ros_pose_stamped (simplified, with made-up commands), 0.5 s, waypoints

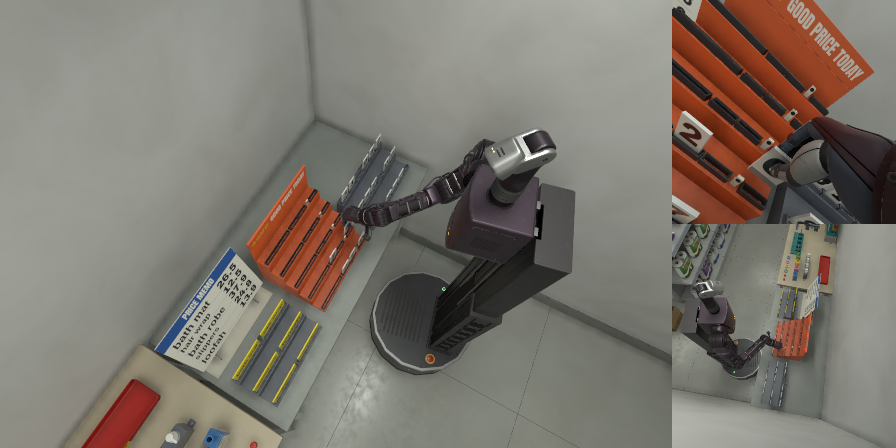R 443 -72 173, 14 -3 -99, 97 -19 14, 1, tips 13 32 105, 20 46 106, 6 46 106, -8 35 47, -18 35 43. Base. Camera 278 558 1483, 14 -42 -90, -95 -30 -1
pose: {position: {x: 0.4426, y: -0.0716, z: 0.1733}, orientation: {x: 0.770, y: 0.634, z: 0.043, w: 0.056}}
gripper: {position: 0.0008}
thumb: {thumb_x: 0.0126, thumb_y: 0.0324, thumb_z: 0.1047}
index: {index_x: 0.0200, index_y: 0.0460, index_z: 0.1058}
middle: {middle_x: 0.0060, middle_y: 0.0457, middle_z: 0.1057}
ring: {ring_x: -0.0084, ring_y: 0.0350, ring_z: 0.0472}
little: {little_x: -0.0185, little_y: 0.0350, little_z: 0.0429}
base: {forward: 0.0000, left: 0.0000, turn_left: 0.000}

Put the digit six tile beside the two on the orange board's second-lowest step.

pose: {position: {x: 0.4522, y: -0.0168, z: 0.1414}, orientation: {x: 0.770, y: 0.634, z: 0.045, w: 0.055}}
gripper: {position: 0.0000}
thumb: {thumb_x: 0.0135, thumb_y: 0.0419, thumb_z: 0.1009}
index: {index_x: 0.0190, index_y: 0.0415, index_z: 0.1043}
middle: {middle_x: 0.0053, middle_y: 0.0404, middle_z: 0.1033}
ring: {ring_x: -0.0084, ring_y: 0.0347, ring_z: 0.0478}
little: {little_x: -0.0181, little_y: 0.0346, little_z: 0.0432}
